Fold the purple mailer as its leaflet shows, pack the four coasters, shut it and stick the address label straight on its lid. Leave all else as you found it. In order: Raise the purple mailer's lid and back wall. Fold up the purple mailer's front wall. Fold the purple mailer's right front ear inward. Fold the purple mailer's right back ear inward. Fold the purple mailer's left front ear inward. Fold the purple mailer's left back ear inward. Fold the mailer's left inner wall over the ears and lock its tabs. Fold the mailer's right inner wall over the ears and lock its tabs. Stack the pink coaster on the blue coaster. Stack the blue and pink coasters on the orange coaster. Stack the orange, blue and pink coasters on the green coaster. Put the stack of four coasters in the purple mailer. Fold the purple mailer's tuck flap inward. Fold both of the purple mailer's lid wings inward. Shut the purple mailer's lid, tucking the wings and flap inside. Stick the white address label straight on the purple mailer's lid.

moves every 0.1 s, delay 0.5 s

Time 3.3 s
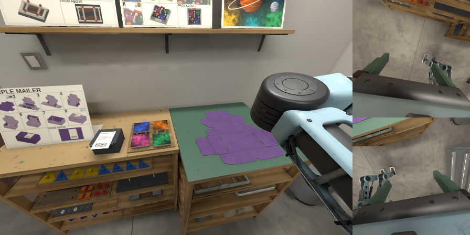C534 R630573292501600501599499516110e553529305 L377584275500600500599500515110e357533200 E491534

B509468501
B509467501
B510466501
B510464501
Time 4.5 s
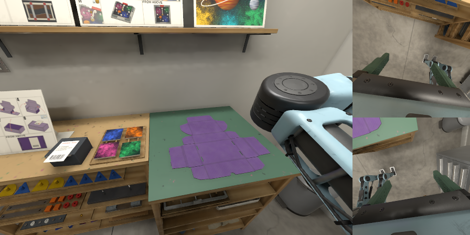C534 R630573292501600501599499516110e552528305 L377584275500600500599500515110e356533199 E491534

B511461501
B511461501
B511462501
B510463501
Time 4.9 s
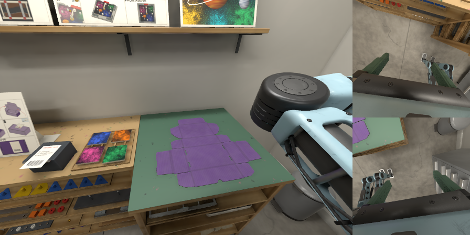C534 R630573292501600501599499516110e554528306 L377584275500600500599500515110e358533200 E491534

B510465501
B510466501
B509468501
B509469501
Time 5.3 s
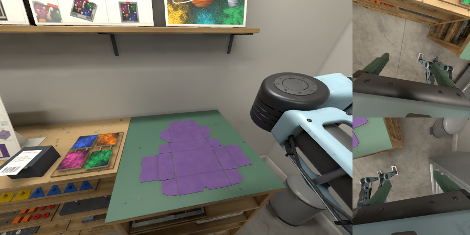C534 R630573292501600501599499516110e552528305 L377584275500600500599500515110e356533200 E491534

B508471501
B508473501
B507475501
B507477501
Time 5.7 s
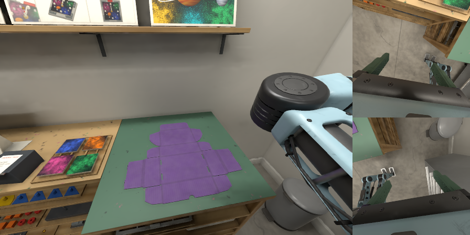C534 R630573292501600501599499516110e552528305 L377584275500600500599500515110e356533200 E491534

B506480500
B505482500
B504485500
B503488501
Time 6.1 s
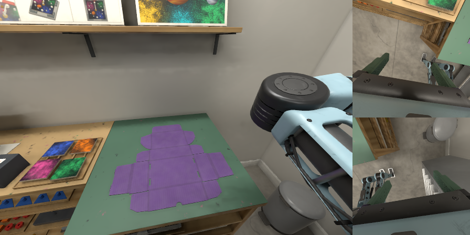C534 R630573292501600501599499516110e552529305 L377584275500600500599500515110e356533200 E491534

B503490501
B502493500
B501496500
hold
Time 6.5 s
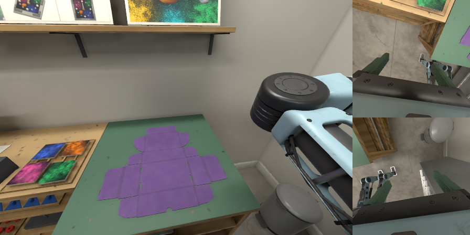C534 R630573292501600501599499516110e554528305 L377584275500600500599500515110e358533200 E491534

hold
hold
hold
hold
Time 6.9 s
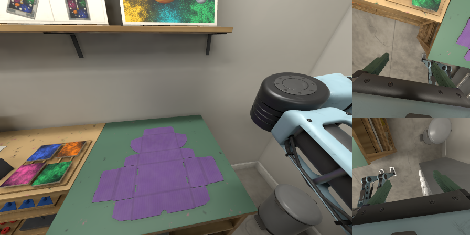C534 R630573292501600501599499516110e553528305 L377584275500600500599500515110e357533200 E491534

E509500
E527500
E545500
E546500
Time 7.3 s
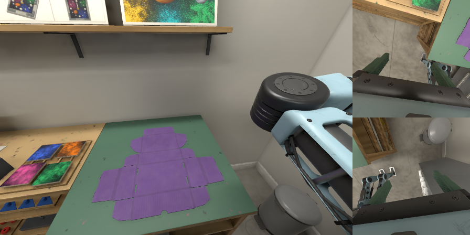C534 R630573292501600501599499516110e554529305 L377584275500600500599500515110e358533200 E491534

E532500
hold
hold
hold
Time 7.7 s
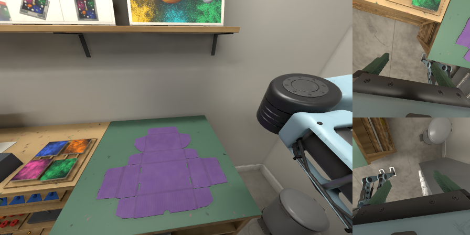C534 R632573287501600501599499512110e557529304 L379584279500600500599500512110e357533205 E493534

hold
hold
hold
B502500500
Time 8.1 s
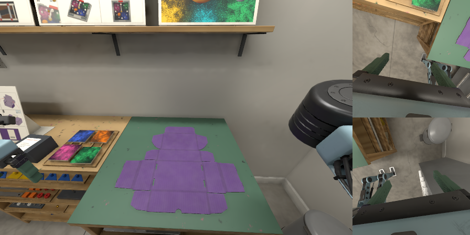C534 R640573266501600500600499497110e568528294 L389584297500600500600500496110e355533228 E502534

B509500500
B516499500
B515499500
hold
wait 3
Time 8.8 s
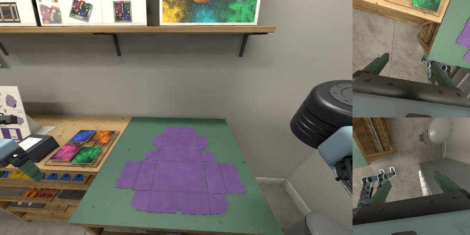C534 R640573265501600501600499496110e568529294 L389584298500600500600500496110e355533230 E502534

hold
hold
hold
hold
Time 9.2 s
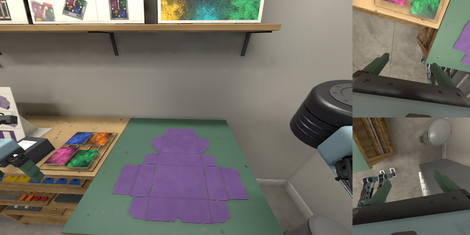C534 R640573265501600500600499496110e568528293 L389584298500600499600500496110e355533229 E502534

hold
hold
hold
L501500500500499499500
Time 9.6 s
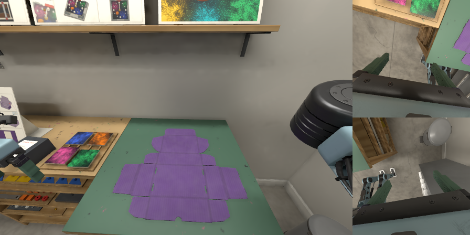C534 R640573265501600500600499496110e568528293 L389584298500600499600500496110e355533229 E502534

L503501501500498498500
L506502501501497496500
L509503502501495495500
L512504502501493493500e499505499
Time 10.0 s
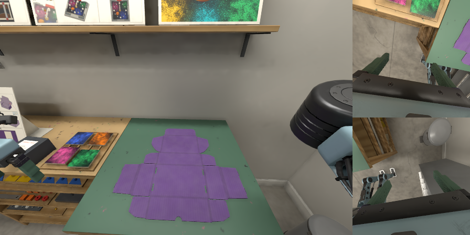C534 R640573265501600500600499496110e568528293 L389584298500600500600500496110e355533229 E502534

L515503503502491491500e499505498
L519503504502490488500e499509499
L521503505501488487500e499510500
L523503506500486485500e499511500
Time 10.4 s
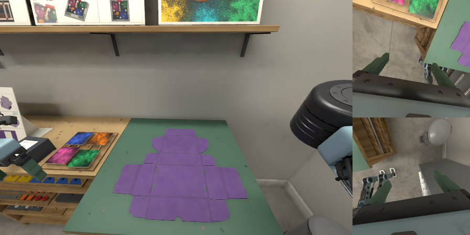C534 R640573265501600500600499496110e568528293 L390585298503600500600497498110e355534229 E502534

L526500507500485483500e499510499
L529498508499484481500e499512500
L532496509498482479500e499517500
L533494510496481478500
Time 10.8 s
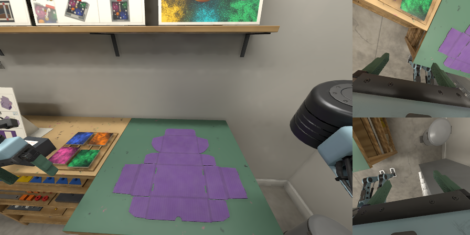C534 R640574265501600500600499496110e568528293 L398586300519598504597481513110e354536228 E502534

L534490511494480476500e500517501
L535487511492479474500e500524502
L536482513490479472500
L535478514487479470500
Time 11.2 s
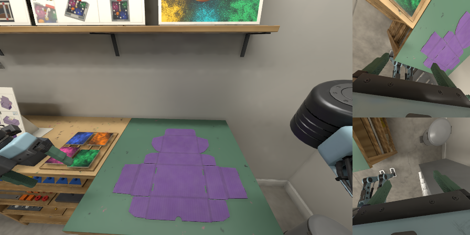C534 R640573265501600501600499496110e568528293 L408586303538592509586461532110e354541228 E502534

L534476515484479468500
L531472517481480467500
L529469518478481466500e504576511
L527468519476483464500
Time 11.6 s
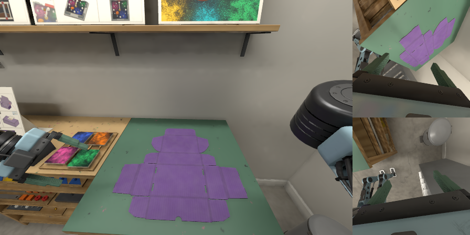C534 R640573265501600500600499496110e568529293 L425581308567571519548438562110e354548228 E502534

L527459524467479455500
L529446531455474442500
L530437537443472432500e503523521
L529432543432472424500
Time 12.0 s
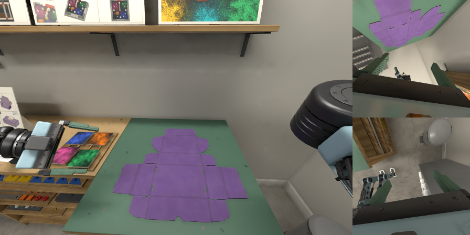C534 R640573265501600500600499496110e568528293 L438571314586542528499446584110e354539231 E502534

L527438548425476421500e508515533
L523450550421482423500e511509538
L522459550420488426500
L523471550418493429500
